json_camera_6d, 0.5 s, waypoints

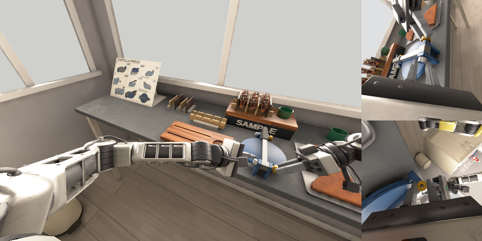R 323 161 434, -83 42 36, -40 0 -92, 24. L 246 141 467, 90 22 38, -26 96 6, 20. Base. Head 24 34. Camera 438, 0 -83 -56
{"right": {"position": [0.323, 0.161, 0.434], "rotation": [0.388, 0.905, -0.173, -0.402, -0.003, -0.916], "gripper": 0.024}, "left": {"position": [0.246, 0.141, 0.467], "rotation": [0.354, 0.150, -0.923, -0.259, 0.964, 0.058], "gripper": 0.020}, "base": [0.000, 0.000, 0.000], "head": [0.424, 0.598]}

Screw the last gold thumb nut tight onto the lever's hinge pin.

{"right": {"position": [0.323, 0.162, 0.432], "rotation": [0.557, 0.817, 0.147, -0.470, 0.457, -0.755], "gripper": 0.000}, "left": {"position": [0.246, 0.140, 0.468], "rotation": [0.474, -0.157, -0.867, -0.411, 0.831, -0.375], "gripper": 0.035}, "base": [0.000, 0.000, 0.000], "head": [0.423, 0.598]}
